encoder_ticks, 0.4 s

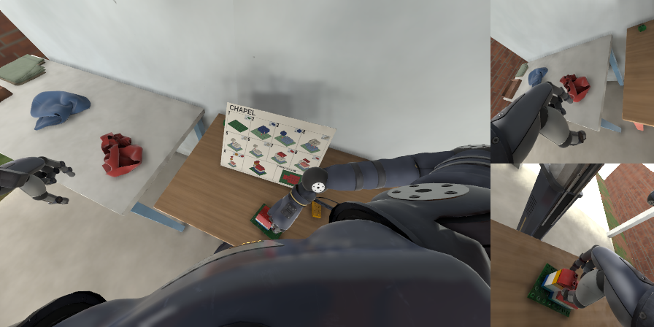R joints 27 71 -79 137 72 -48 -68, 182 -166 101, 8 5 -99, -52 85 0, 21, tips 14 21 124, 15 71 125, 6 45 64, -10 43 56, -22 42 51. L joints -7 58 26 137 58 -92 27, 398 369 318, 0 1 -100, -100 0 0, 40, tips 15 -9 124, 15 -84 126, 6 -43 74, -10 -40 66, -21 -39 59. Torso joints 812. Base. Head -17 60. Camera 114 -20 706, 48 -15 -87, -29 -96 0
2356,2858,1146,3607,2871,1502,1272,21,14,21,124,15,71,125,6,45,64,-10,43,56,-22,42,51,1968,2705,2345,3604,2710,999,2354,40,15,-9,124,15,-84,126,6,-43,74,-10,-40,66,-21,-39,59,812,0,0,2048,1853,2732

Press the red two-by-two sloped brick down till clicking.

2366,2869,1155,3628,2879,1492,1283,23,14,21,124,15,73,125,6,44,73,-10,39,64,-21,40,58,1967,2705,2346,3605,2710,999,2354,40,15,-9,125,15,-85,126,6,-43,74,-10,-40,65,-21,-39,58,812,0,0,2048,1855,2731
